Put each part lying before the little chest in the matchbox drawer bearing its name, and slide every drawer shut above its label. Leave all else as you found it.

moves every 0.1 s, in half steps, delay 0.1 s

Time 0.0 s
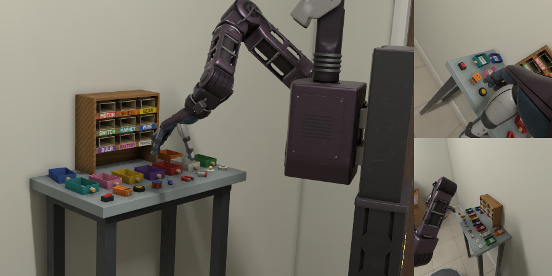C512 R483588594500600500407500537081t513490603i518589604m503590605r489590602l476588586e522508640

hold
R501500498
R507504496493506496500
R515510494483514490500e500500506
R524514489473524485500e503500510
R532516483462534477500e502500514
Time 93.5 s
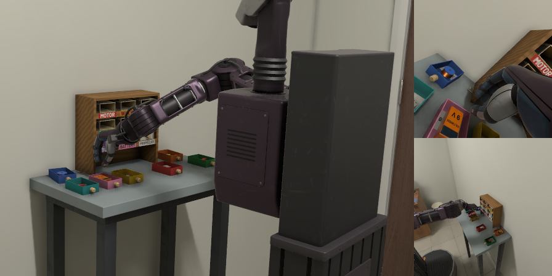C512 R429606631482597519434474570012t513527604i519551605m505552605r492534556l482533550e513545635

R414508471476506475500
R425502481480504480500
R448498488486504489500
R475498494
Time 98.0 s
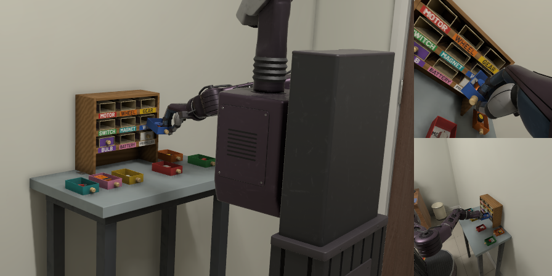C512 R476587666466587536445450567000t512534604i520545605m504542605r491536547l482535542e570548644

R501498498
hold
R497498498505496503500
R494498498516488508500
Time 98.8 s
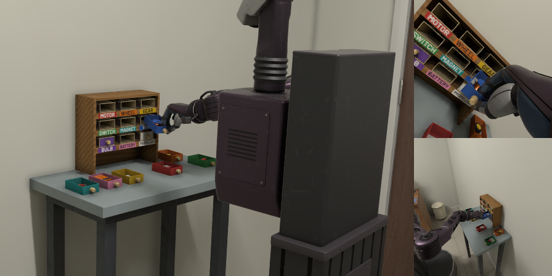C512 R474587667460582541443442558000t512534604i520545605m504542605r491536547l482535542e571550644

R496502500499492497500
R499500502497488493500
R498498503496486491500
R498496503495486490500
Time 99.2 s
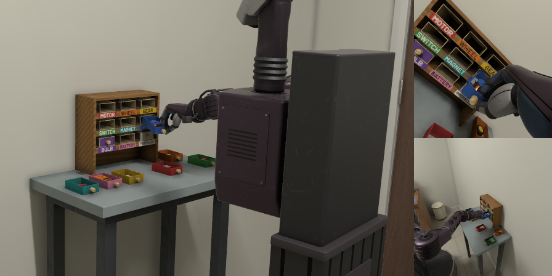C512 R474587668461584537436446554000t512534604i520545605m504542605r491536547l482535542e573550644

R498494503493488489500
R498490503491490487500
R497488505491492487500
R496488507492494490500
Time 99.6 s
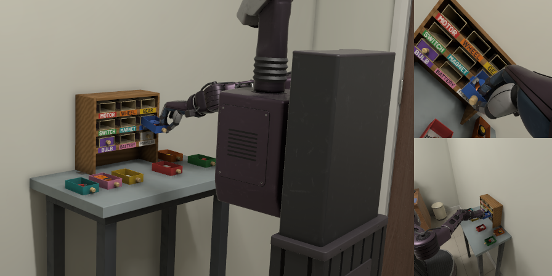C512 R474586669465589530429454553000t512534604i520545605m504542605r491536547l482535542e573547644

R497488508492494490500i498492497m501494497r500501500
R497488508493494493500
R495488508493494493500e496492500
R498502496503502502500t501515494m499497498e500502500
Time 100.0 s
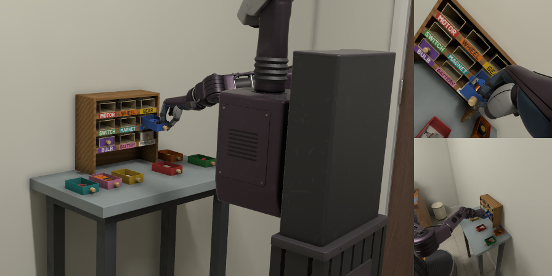C512 R474584670469592523424461553000t512532604i519543605m506541605r491536547l482535542e572544643

R498506492e504508500
hold
hold
Rm500495498
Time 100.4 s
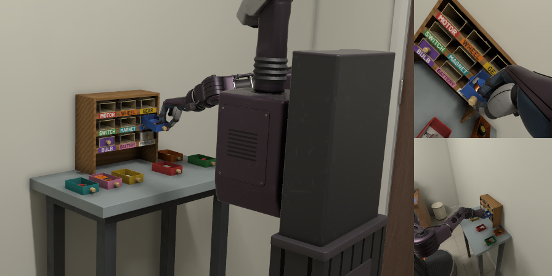C512 R474585669468591527426458553000t512533604i520544605m505542605r491536547l482535542e572545643

hold
R502500494
R509498486
R515500481501502503500
R516502482502504504500e518520497
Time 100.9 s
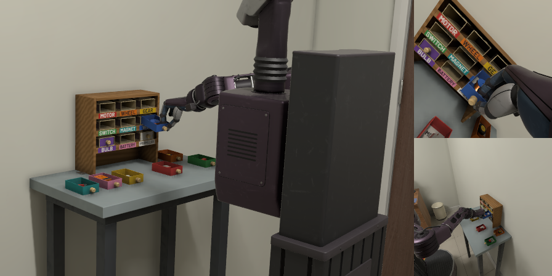C512 R475585668467591527427458553000t512534604i520544605m506542606r491536547l482535542e574546643

R510506485506510509500e512524500
R502508489511518516500
R498508489513522520500
R496506491513518517500
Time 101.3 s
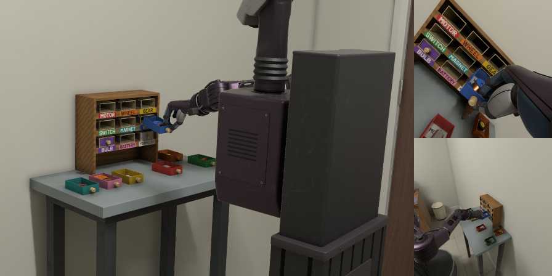C512 R477586666463587534435450557000t512534604i520544605m506543606r491536547l482535542e575550644

R497504493509512513500
R498500496
hold
hold
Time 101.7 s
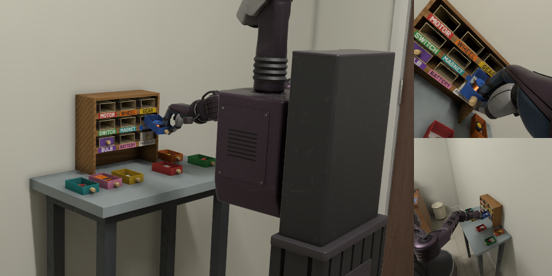C512 R476587665460582541443443559000t512534604i520544605m506543606r491536547l482535542e573552644

R498498499497504501500
R493498503491510499500
R491498506487514499500
R489498507488510500500
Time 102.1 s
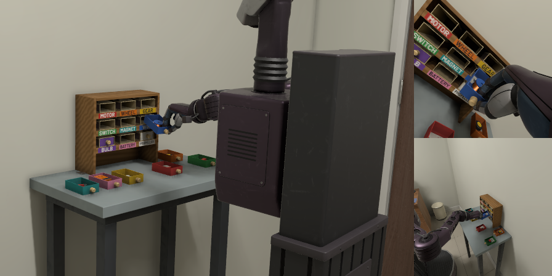C512 R476587666462584539445445563000t512534604i520544605m506543606r491536547l482535542e571551645

R491500506
R493500503
R496500500501496498500
R496500500499490494500
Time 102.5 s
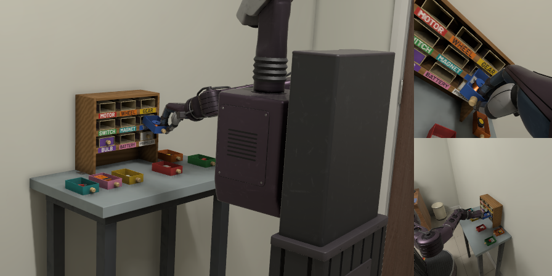C512 R474587667463585537447448566000t512534604i520544605m506543606r491536547l482535542e569550645

R496498502498486492500m499494496
R498498503496486491500
R498496503495488490500
R498492503493490489500
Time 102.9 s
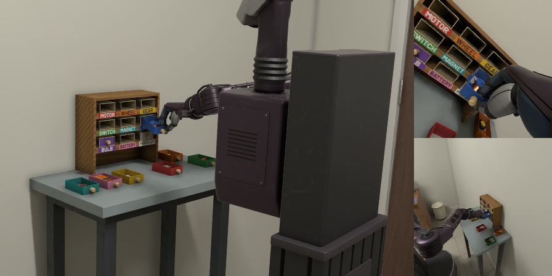C512 R474587668465588532438453563000t512534604i520544605m506543605r491536547l482535542e571549645

R500490504491490487500
R498488506490492489500
R496488507490492489500
R496488507492494490500
